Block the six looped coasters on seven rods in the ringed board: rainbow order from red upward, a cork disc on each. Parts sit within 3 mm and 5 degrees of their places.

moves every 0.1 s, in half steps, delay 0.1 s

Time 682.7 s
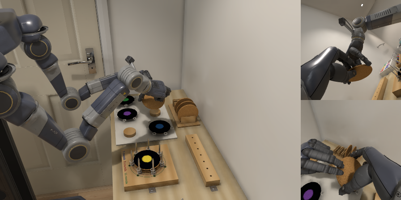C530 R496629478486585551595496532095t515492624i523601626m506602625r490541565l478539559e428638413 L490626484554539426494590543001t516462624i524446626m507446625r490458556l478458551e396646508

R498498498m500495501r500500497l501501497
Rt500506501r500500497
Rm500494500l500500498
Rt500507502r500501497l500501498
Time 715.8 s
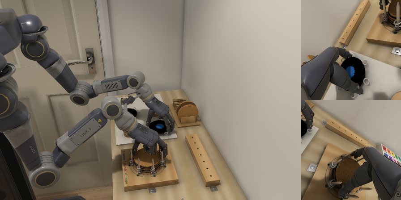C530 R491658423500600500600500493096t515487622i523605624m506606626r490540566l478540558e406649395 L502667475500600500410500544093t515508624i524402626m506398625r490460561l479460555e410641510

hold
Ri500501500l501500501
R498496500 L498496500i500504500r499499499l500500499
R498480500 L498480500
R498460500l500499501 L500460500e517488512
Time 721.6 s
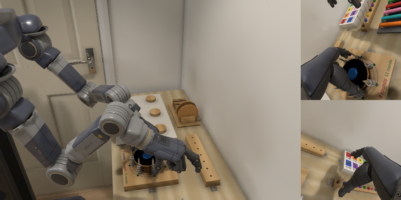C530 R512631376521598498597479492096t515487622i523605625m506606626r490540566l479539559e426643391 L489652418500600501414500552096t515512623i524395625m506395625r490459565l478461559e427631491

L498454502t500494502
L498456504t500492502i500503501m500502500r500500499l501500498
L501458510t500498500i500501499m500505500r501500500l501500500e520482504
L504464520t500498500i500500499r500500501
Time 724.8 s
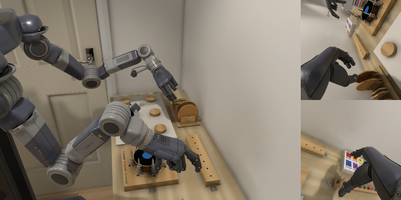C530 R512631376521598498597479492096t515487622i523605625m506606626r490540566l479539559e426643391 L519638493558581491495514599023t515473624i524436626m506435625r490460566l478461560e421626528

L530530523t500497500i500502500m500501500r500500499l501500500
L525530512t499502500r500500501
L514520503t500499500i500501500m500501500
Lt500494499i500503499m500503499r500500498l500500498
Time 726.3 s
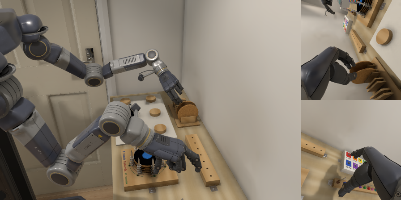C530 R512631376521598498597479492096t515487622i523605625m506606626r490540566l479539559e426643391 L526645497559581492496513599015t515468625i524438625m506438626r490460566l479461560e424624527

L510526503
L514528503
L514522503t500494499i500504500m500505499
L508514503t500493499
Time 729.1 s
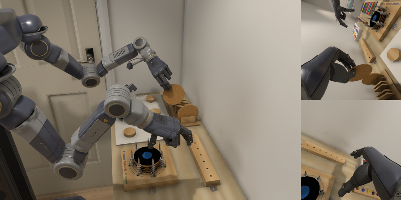C530 R508625404511597520599488505096t515487622i523605625m506606626r490540566l479539559e431640397 L512627494558578477495531595001t515461624i524445625m506445625r490458556l478458551e416629529

R486478597521482510500e517484534 L469498489466500501500
R485478599521482510500 L467498489466500501500
R487480599521482510500 L465498489466502503500
R488480597521484508500 L467500489466502503500
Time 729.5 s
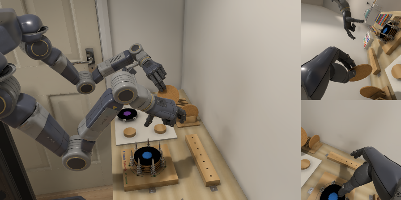C530 R505620427499593536598494518096t515487622i523605625m506606626r490540566l479539559e435636405 L505626491557570457495555584001t515461624i524445625m506445625r490458556l478458551e409636524

R488480597521484508500 L467502487466500501500
R488482595521482510500 L467502485466500501500
R489488583517484508500 L467500487466502501500
R488496569516488505500 L467500487466502503500
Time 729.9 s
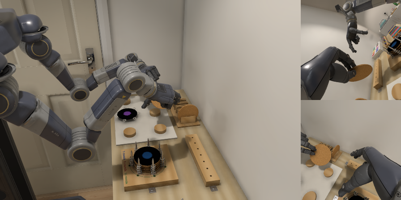C530 R502616449487586549595497530096t515487622i523605625m506606626r490540566l479539559e436633411 L498626488555557440494575566001t515461624i524445625m506445625r490458556l478458551e402642517

R488504565510494503500 L467502487468502503500
R487514563 L471502485472500502500
R485522563500500500500 L479500490478500500500
R485526561 L485500493486500501500
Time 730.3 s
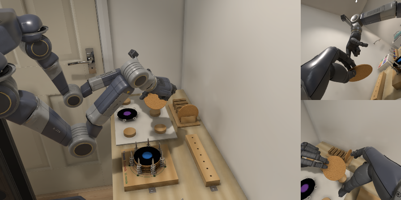C530 R499618464483583553594498533096t515487622i523605625m506606626r490540566l479539559e433634415 L492626485554543428494588547001t515461624i524445625m506445625r490458556l478458551e396646511

R490522549
R491516535 L496498498498502500500
R494508518
L498498498500500500500
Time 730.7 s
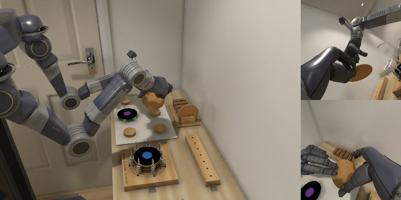C530 R497623475483584552594498534096t515487622i523605625m506606626r490540566l479539559e430635416 L490626484554539425494590543001t515461624i524445625m506445625r490458556l478458551e395646510

hold
Lt500493497i499503499r500499500
hold
hold
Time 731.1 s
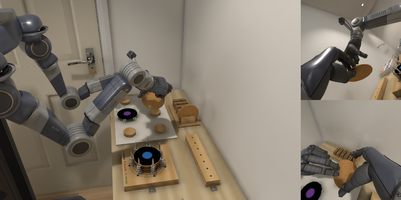C530 R497623475483583552594498533096t515487622i523605625m506606626r490540566l479539559e430635416 L490626484554539425494590543001t515461624i523445625m506446625r490457556l478458551e395646510

R498500496
R499500494
hold
hold
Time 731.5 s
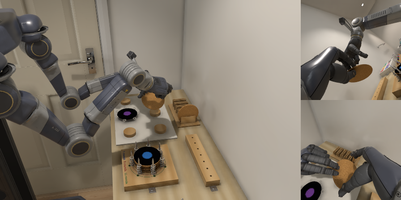C530 R497623474483583553594498533096t515487622i523605625m506606626r490540566l479539559e430635416 L490626484554539425494590543001t515461624i523445625m506446625r490457556l478458551e395646510

hold
R497506506500498502500
R497516512
R495518514500498502500
R495518512
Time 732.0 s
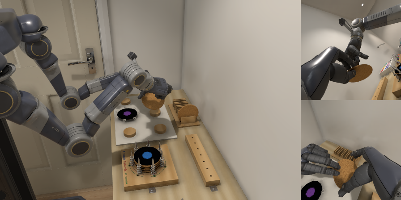C530 R497626476482583552594499534096t515487622i523605625m506606626r490540566l479539559e429636416 L490626484554539425494590543001t515461624i523445625m506446625r490457556l478458551e395646510

R495516510
R495514508
R496506504
hold
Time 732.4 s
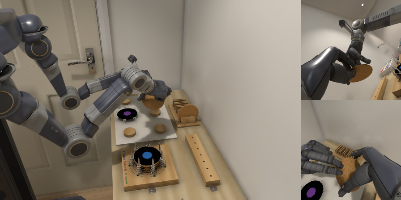C530 R496629478481583552594499535096t515487622i523605625m506606626r490540566l479539559e428637416 L490626484554539425494590543001t515461624i523445625m506446625r490457556l478458551e395646510

R498498498
Rt500508502i500495501m500496500
Rt500509502
Ri500496500m500496499
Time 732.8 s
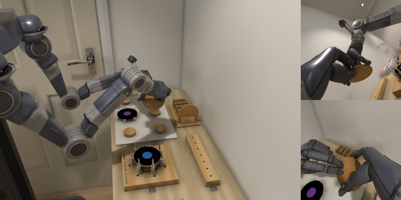C530 R496629478481583552594499535095t515491623i523600626m506603626r490540566l479539559e428637416 L490626484554539425494590543002t515462624i523445625m506446625r490457556l478458551e395646510

Rt500500501i501504499m500496500
Rt500501502m501500500
Rt500506502i500501499m500499500r500500499l500500499
Rt500507502i500499500m500498500r500500497l500500497
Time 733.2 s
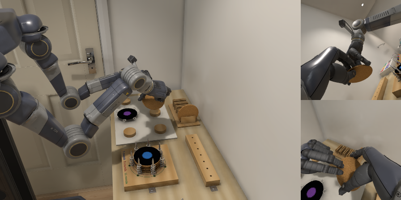C530 R496629478481583552594499535095t515491624i524602626m507603625r490540566l479539559e428637416 L490626484554539425494590543001t515462624i523445625m506446625r490457556l478458551e395646510

Rt500507502m499496501 Lt499493498m500504497
Ri500499501r500500497l501500497
Rr500500497
Rm500495500l500501498
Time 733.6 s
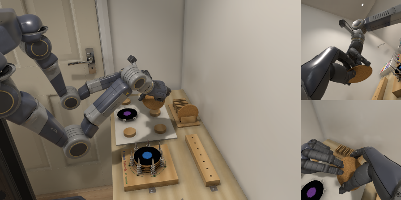C530 R496629478481583552594499535093t515493625i524601626m506603626r490540562l479539555e428637416 L490626484554539425494590543002t514462624i523445625m506446624r490457556l478458551e395646510

Rr500501498l500501498 Lt500495499i500502500m500503499
Rr500501498 Lt500498500i500501500m500501500
L496498500t500501500i500499500m500499500
Lt500502500i500498500m500498500
Lt500503500i500496500m500497500
Lt500504500i500496500m500496500
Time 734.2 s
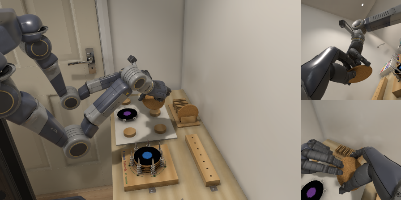C530 R496629478481583552594499535093t515493625i524600626m506602625r490541559l479540553e428637416 L490626485554539425494590543005t514464624i523443625m506444624r490457556l478458551e395646510

L498498500t500503500r500501501l500501501
L489490507t500505500i500495500m500494500r500502504
R498500496 L480484518t501503500m500496501l500501504
R495500484494504499500 L474484524t501506500i500494500m500494501r500501507l501503505e489500509
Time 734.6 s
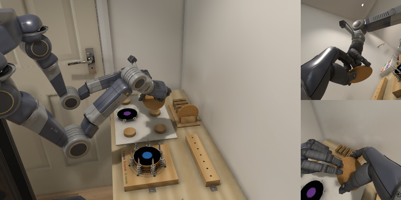C530 R497629478481583552594499535093t515493625i524600626m506602625r490541559l479540553e428637416 L489624486554539425494590543016t514469624i523438625m506438624r490459559l478459552e394646510

R493502469488508499500 L472488524502500500500t501504500l501502506
R490506451482514498500 L479494516503494508500t500505500i500495500m500495500r500500504
R488510435476518496500 L485498507507488517500r500500502l500499503
R486512427472518496500 L486504503510484521500t500505500i500495500m500495500l500500502
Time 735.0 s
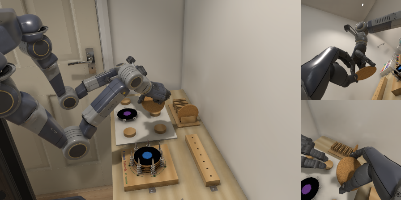C530 R495630470486589544596502527093t515493625i524600626m506602625r490541559l479540553e426639413 L484623491555543428488589544027t515474624i523432625m506432625r490459565l479461558e390647510

R488512425470520497500 L484508505512482523500i500497500r500500501
R488512425470520497500 L482512504512480523500t500506500i500495500m500495500
R488512425470520495500t499505501r500501499 L481512506512480523500t500504500i500497500
R488512427470520495500 L481512506514480525500t500505500i500495500m500495500
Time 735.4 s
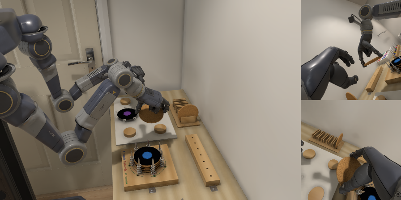C530 R493634453494597525599503511093t515493625i524600626m506602625r490541559l479540553e424641410 L481626493555558440466581548038t515480624i523427625m506427625r490460566l478461560e385649505

R488512429472520496500 L483512507514480525500
R489512439472518498500 L483514507512480525500t500505500i500495500m500495500
R492512453476516498500 L481514506512480525500i500497500
R494514457486510499500 L481512506512482523500t500506500i500495500m500495500
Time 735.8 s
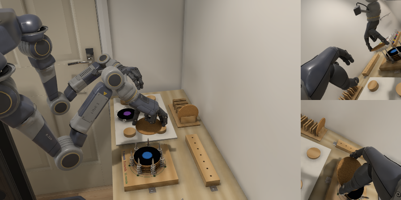C530 R491637438499600505600501496093t515493624i524600626m506602625r490542559l479540553e421643407 L477630495550574455444567548048t515485624i523422625m506422625r490459566l478461560e382650502

R494518457494504499500 L483512507512482523500t500503500i500497500m500497500
R494522455 L483514507512480525500t500506500i500494500m500495500
R494524455 L483514507512480525500t500503500i500497500m500497500
R495524461 L483514507512482525500t500506500i500495500m500494500
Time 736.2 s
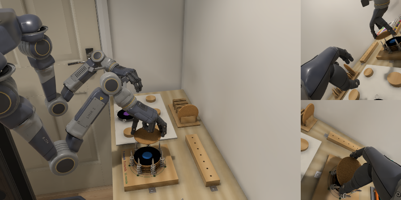C530 R490641428500600500600500493093t515493624i524600626m506602625r490542559l479540553e416646402 L473633497541586469426551544059t515490624i524416626m506416625r490459566l478461560e381650501

R497520470 L483514507514482525500t500503500m500496500
R497512484 L483514507514480523500t500506500i500494500m500494500
L485512507512480523500t501504500i500496500m500497500
L488514505512480525500t501506500i500495500m500495500
